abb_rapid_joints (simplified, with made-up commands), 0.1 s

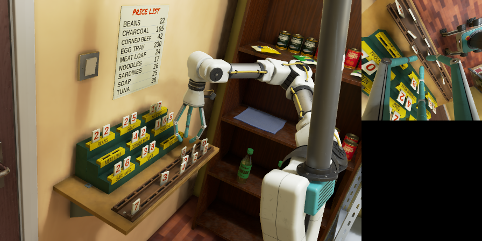R joints 134 48 -103 119 112 -89 -62, 559 -175 118, 0 0 -100, -65 76 0, 29, tips 0 -20 199, 18 11 199, -18 10 200. Torso joints 179. Base. Camera -80 733 711, 54 -72 -43, -74 -65 17
MoveAbsJ [133.6,47.9,-103.2,119.1,111.9,-89.2,-61.9], v10, fine, tool0;
g_MoveTo 28.9;
Set_thumb [0.0,-20.5,199.2];
Set_index [18.0,10.5,199.3];
Set_middle [-18.5,10.4,199.8];
Set_torso [179.3];
Set_base [0.0,0.0,0.0];

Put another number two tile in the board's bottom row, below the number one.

MoveAbsJ [132.2,54.9,-104.9,125.9,108.4,-88.2,-62.4], v300, fine, tool0;
g_MoveTo 29.4;
Set_thumb [0.0,-20.6,199.5];
Set_index [18.5,10.9,199.8];
Set_middle [-18.4,10.2,199.8];
Set_base [-0.1,0.1,0.0];
